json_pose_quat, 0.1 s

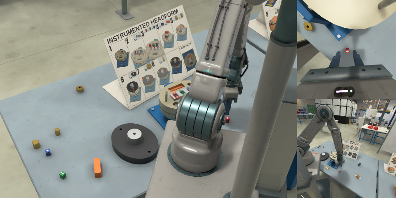R -13 -349 80, 0 1 -100, 20 -98 -1, 40. Base. Camera 22 767 1079, 17 -73 -66, -97 -24 1
{"arm": {"position": [-0.013, -0.349, 0.080], "rotation": [0.003, -0.995, -0.102, 0.001], "gripper": 0.040}, "base": [0.000, 0.000, 0.000]}

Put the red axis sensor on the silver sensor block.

{"arm": {"position": [-0.026, -0.351, 0.058], "rotation": [-0.001, -0.997, -0.081, 0.001]}}
